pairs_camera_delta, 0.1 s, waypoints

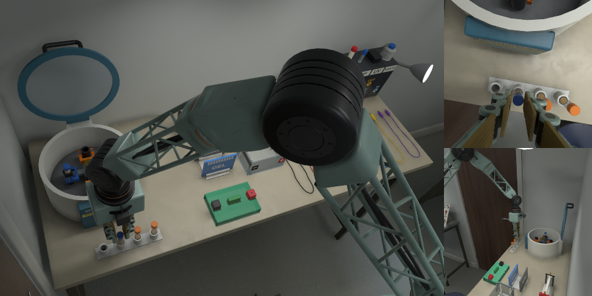R -285 236 1086, -16 59 79, 89 -26 38, 22. Base. Camera 1997, 16 -59 -79

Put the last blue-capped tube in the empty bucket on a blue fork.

position x=+0 y=+0 z=-1 rotation rx=+0.0 ry=+0.0 rz=-0.1 grip=-5 | base forward=+1 left=+0 turn_left=+0.0
